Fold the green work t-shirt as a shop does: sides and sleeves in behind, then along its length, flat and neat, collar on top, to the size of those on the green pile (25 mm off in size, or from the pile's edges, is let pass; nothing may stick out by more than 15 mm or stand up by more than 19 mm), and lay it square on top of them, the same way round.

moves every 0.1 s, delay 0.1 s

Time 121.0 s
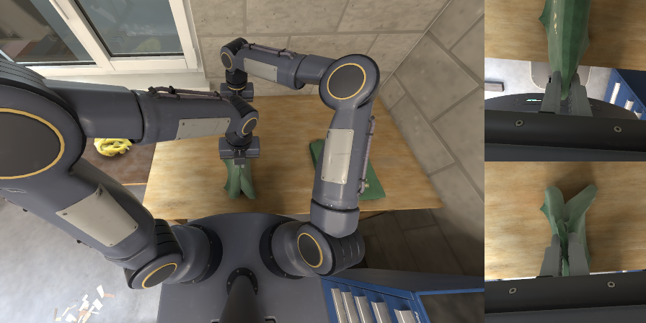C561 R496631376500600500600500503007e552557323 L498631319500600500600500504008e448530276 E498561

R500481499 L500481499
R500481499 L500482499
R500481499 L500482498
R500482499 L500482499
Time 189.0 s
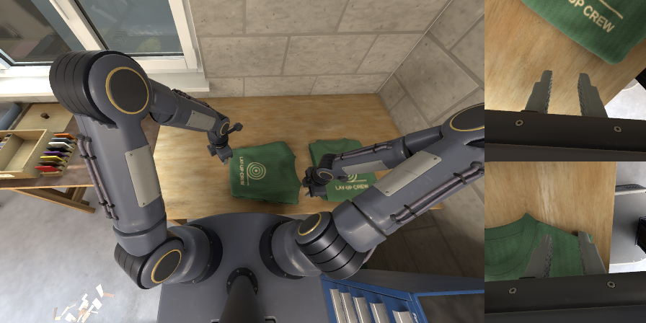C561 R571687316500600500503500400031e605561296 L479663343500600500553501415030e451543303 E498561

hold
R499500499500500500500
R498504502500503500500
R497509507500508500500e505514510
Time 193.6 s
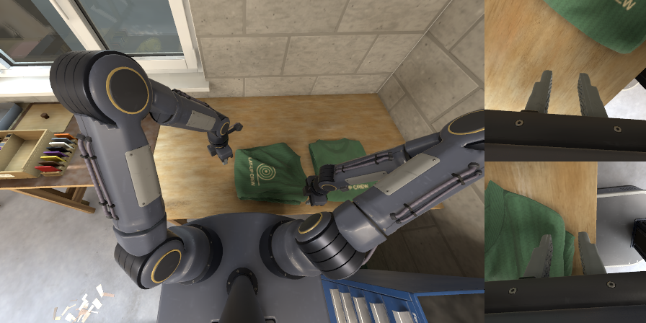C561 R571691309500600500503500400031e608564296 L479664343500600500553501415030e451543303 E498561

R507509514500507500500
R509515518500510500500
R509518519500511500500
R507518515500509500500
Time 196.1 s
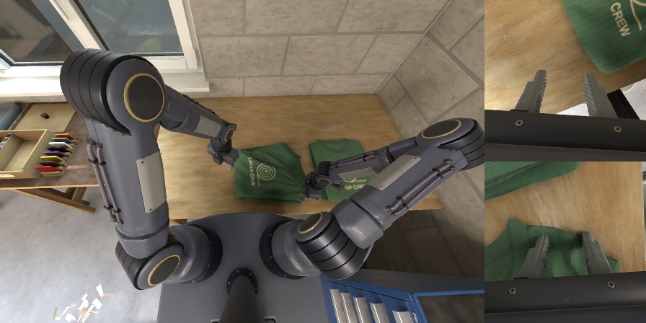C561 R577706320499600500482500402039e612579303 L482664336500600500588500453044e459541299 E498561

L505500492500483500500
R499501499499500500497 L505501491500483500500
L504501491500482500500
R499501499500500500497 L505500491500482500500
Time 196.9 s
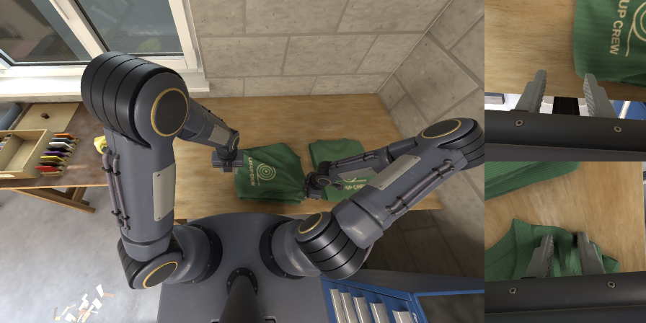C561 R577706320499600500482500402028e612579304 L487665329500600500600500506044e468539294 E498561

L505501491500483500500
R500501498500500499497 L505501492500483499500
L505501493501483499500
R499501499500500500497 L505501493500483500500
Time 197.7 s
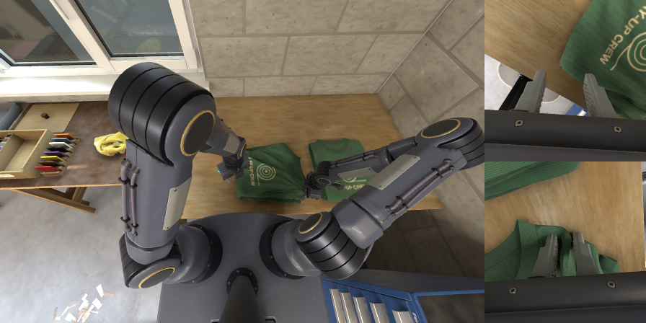C561 R577706320500600500482500402018e612579304 L492667323500600500584500554044e477540288 E498561

L505501494500486500500
R499501498500500500497 L504500495500487500500
L503500496500488500500
R499501498500500500497 L501500497500493500500
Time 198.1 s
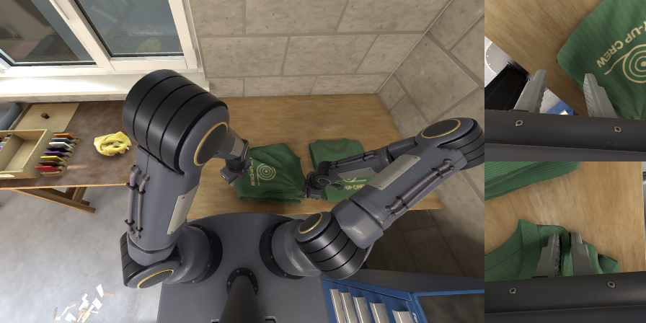C561 R577706320500600500482500402013e612579304 L494667321500600500573500569044e481540285 E498561

L500500498
R499501499499500500497
hold
R499501499500500500497
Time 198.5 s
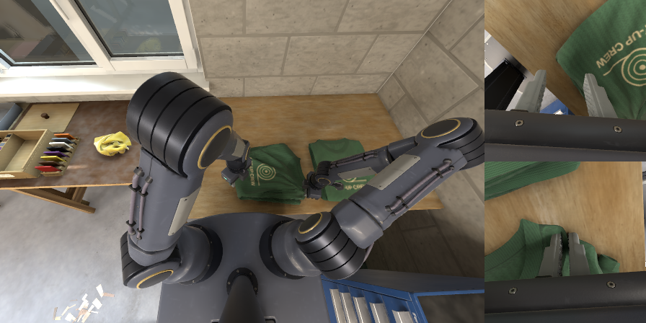C561 R577706320499600500482500402008e612579304 L495667321499600500568501573044e483540284 E498561

hold
hold
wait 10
R499494499500499500500 L503499498501498499500
R499487499500498500500 L507499497501496499500
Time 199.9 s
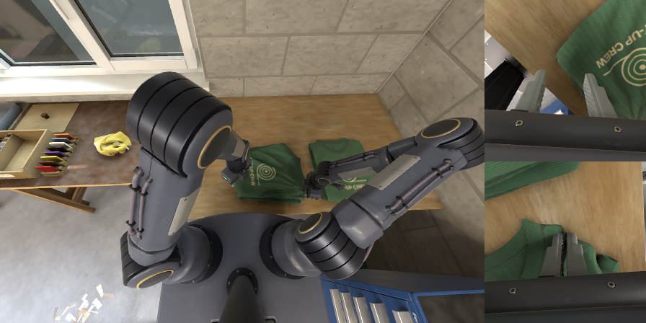C561 R577706320499600500482500402004e612579304 L495667321500600500568500573044e483540285 E498561

R498481501500498500500e495483493 L509500495500495500500
R497478502500498499500 L511500494500495500500
R497476503500497499500 L514500494500495500500
R495475505 L515500494500495500500
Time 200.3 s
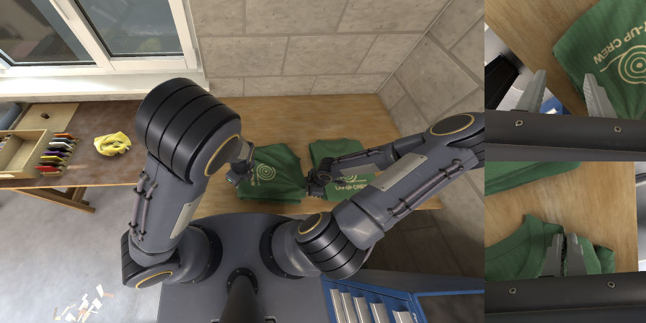C561 R576698320500600500485500401004e609572301 L499667319500600500563500578044e485541282 E498561

R494473509500498500500 L516501494500494500500
R492471512500497500500 L519501493500494500500
R490471514500497500500 L520502493500495500500
R489472517500498500500 L521502493500494499500
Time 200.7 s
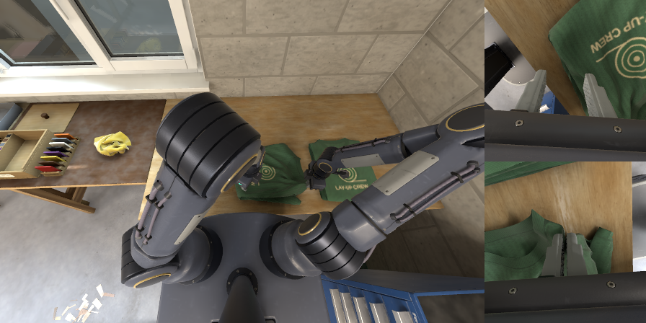C561 R574687324500600500489500401004e605562297 L507668317499600500556500583044e491543278 E498561

R488471520500498500500 L522502493500494499500
R487471521500497500500 L523502494500494500500
R487472521500497500500e497495497 L523503493500494500500
R487473521500498500500 L524503493500494499500
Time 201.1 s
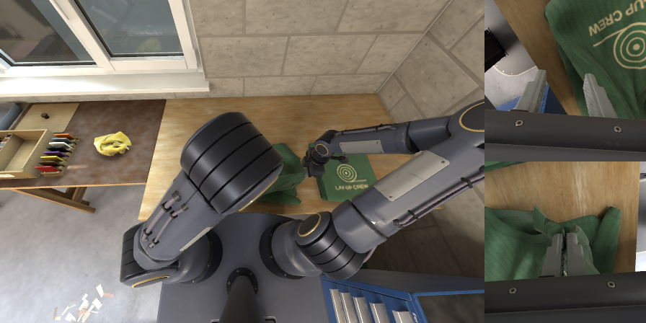C561 R569674333500600500492500400004e601556294 L517669314499600500549500587044e498546274 E498561

R487475520500498500500 L525503495500494499500
R487476521500497500500 L525504495500493500500
R487478521500497500500 L525506495500493500500
R487479521500498500500 L526507494500494500500
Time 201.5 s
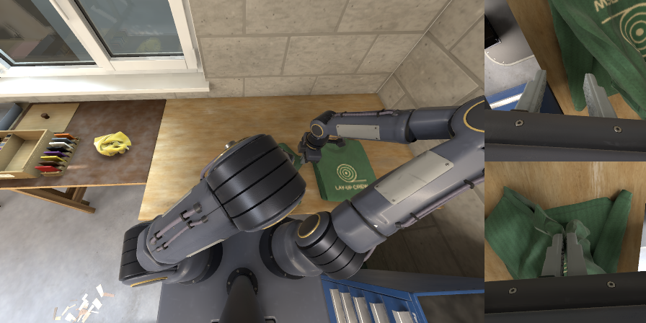C561 R564663343500600500496500400004e599554294 L528671312500600500540500592044e504550270 E498561

R487480520500498500500 L525507495500494499500
R487482520500498500500 L525508496500494499500
R488485518500498500500 L524509496501494500500
R490487515501498500500 L522509496501494500500
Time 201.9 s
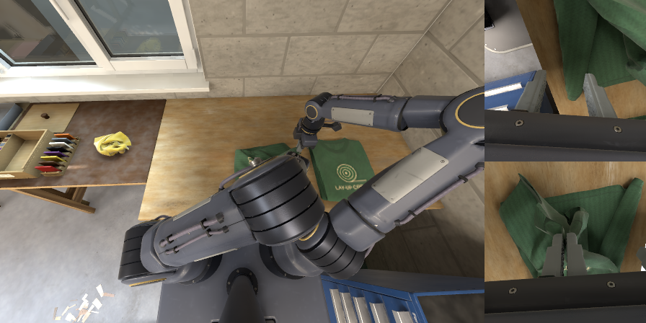C561 R558655352500600499499499400004e597555298 L539674310500600500531500595044e511557267 E498561

R491488513501498500500 L521509497500494499500
R493491511500498500500 L520509497500494499500
R495495507 L518509498500494500500
L516509498500494500500
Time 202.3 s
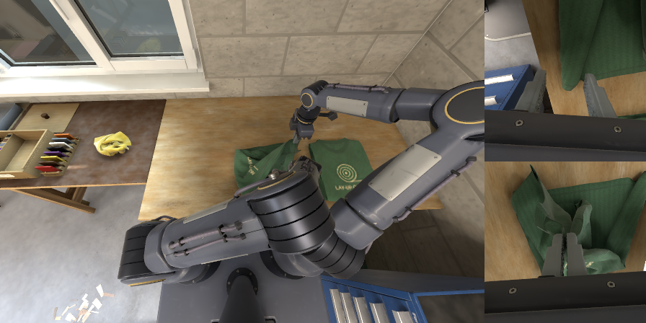C561 R555650358500600500503500400004e595556302 L549679309500600500522500598044e517564265 E498561

L514510498500494500500
L512511498500495499500
L510510499500495499500
L508509499500495500500
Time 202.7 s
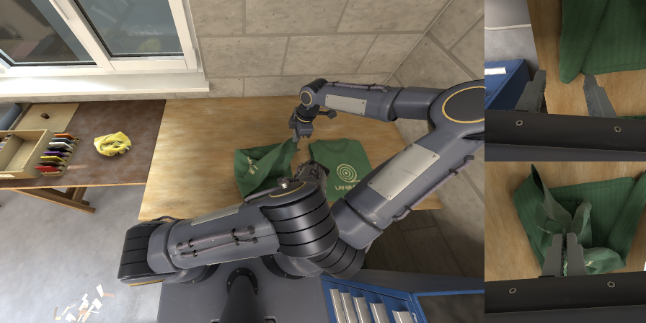C561 R554650359500600500503500400004e594556302 L556684309500600500513500599044e521570264 E498561

L507507499500495500500
L505506499500496500500
L502503499
hold
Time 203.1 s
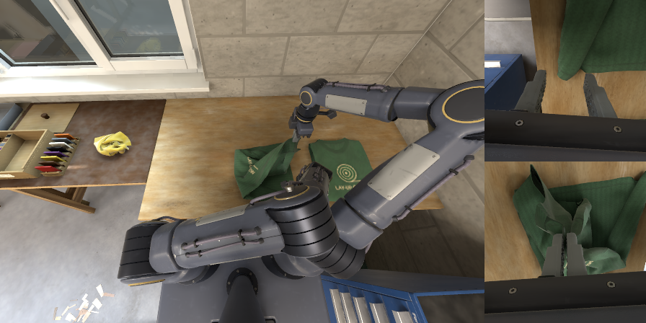C561 R554650359500600500503500400004e594556302 L559687309500600500506500600044e523575264 E498561

hold
hold
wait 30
L503509499501502500497
L506519499501506500500e504513511
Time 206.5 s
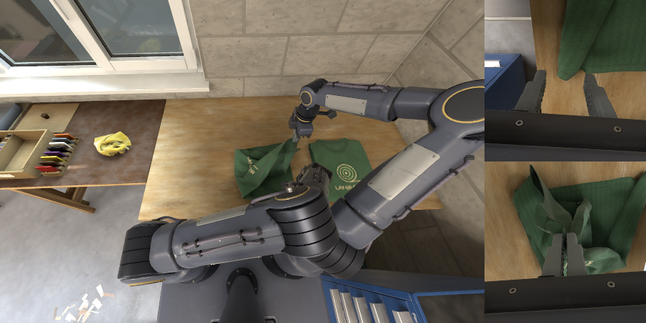C561 R554650359500600500503500400004e594556302 L559687309500600500506500600044e523575264 E498561

L507523498500508500500e503514518
L506522498500508499497e502513518
L504521497500508499500e502513516
L503519497500507499500e501512516
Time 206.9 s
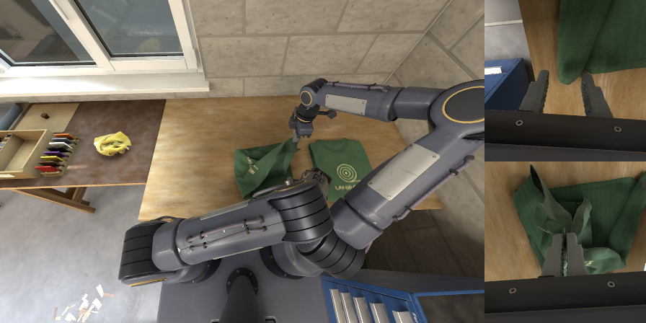C561 R554650359500600500503500400004e594556302 L562695308499600500514500599038e525581270 E498561

L501515498500504500500e501511514
L500512499e501509509
L499509500
L499505499
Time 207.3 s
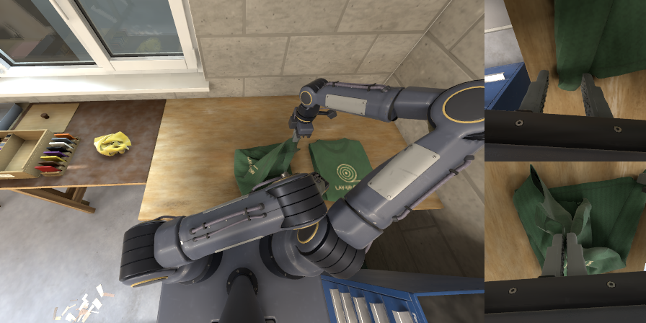C561 R554650359500600500503500400004e594556302 L563704308499600500523500597038e525585275 E498561

L499503499
hold
hold
hold
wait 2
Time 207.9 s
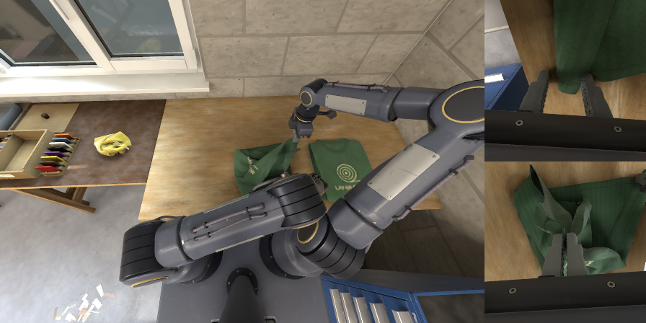C561 R554650359500600500503500400004e595556302 L563706308500600500522500597038e526586276 E498561

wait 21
L499502499500500500497
hold
hold
hold
L499502498499500499497
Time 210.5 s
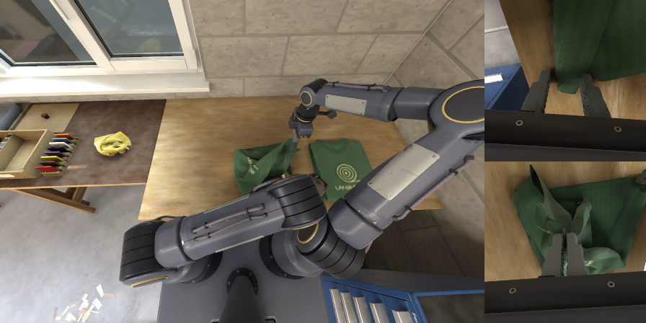C561 R554650359500600500503500400004e595556302 L564706308500600501523499597035e526586275 E498561

hold
L498502498499500500497
hold
L498502498499500500497
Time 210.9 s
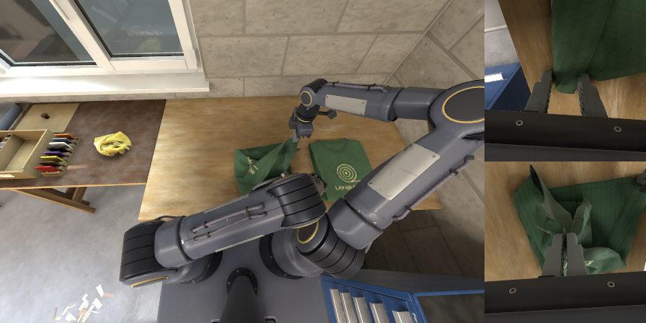C561 R554650359500600500503500400004e594556302 L564706308500600501523499597030e525586276 E498561

hold
L498502498500500500497
hold
L498502497499499501497
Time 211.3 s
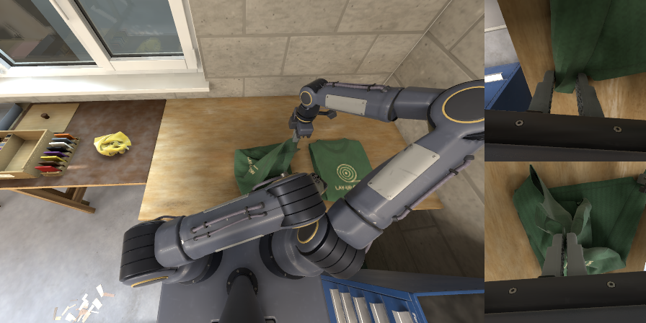C561 R554650359500600500503500400004e594556302 L564706308500600501523499597025e525586276 E498561

hold
L499502498499500500497
hold
L498502498500500500497
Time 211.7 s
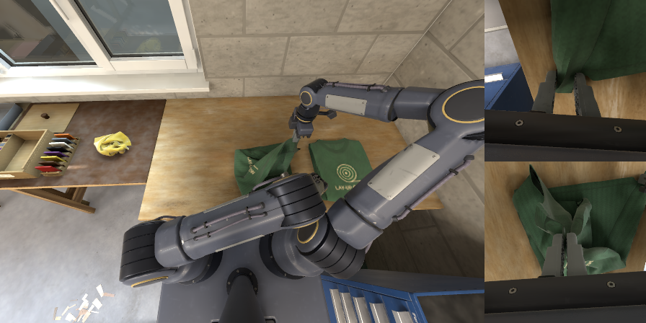C561 R554650359500600500503500400004e594556302 L564706308500600500523500597020e525586276 E498561

hold
L498502498499500500497
hold
L499502498500500500497
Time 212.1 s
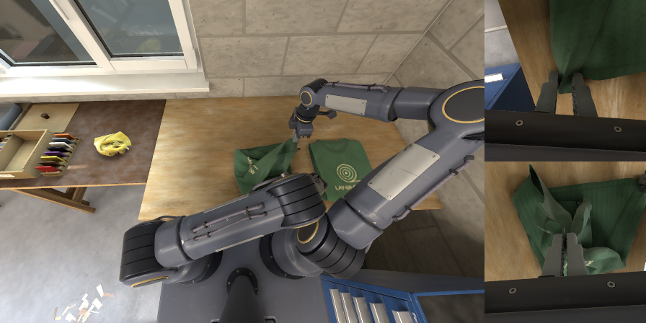C561 R554650359500600500503500400004e594556302 L563706308500600500523500597016e525586276 E498561

hold
L498502497499500500497
hold
L499502498499499500497
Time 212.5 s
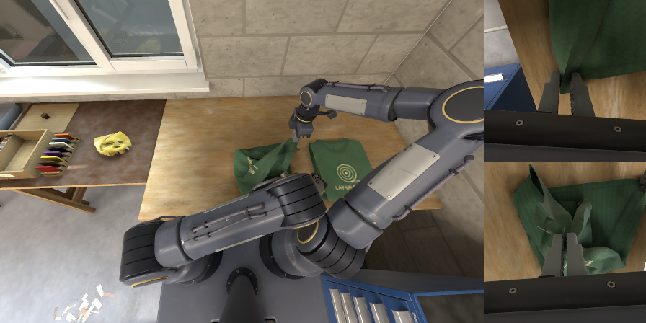C561 R554650359500600500503500400004e594556302 L564706308500600501523499597012e525586276 E498561

hold
L498502498500500500497
hold
hold
